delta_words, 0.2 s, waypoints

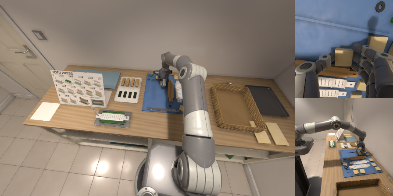R 150 818 759, 0 100 3, -3 -3 100, 48, tips 0 -36 176, 30 33 178, 0 35 178, -30 34 178. Base. Head 10 55. Camera 873, 0 82 57, 100 0 0

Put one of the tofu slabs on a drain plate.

R left 31 up 17 near 25 tipaway 0 close 16t500503499i500499500m500496499r500497500 B500500500
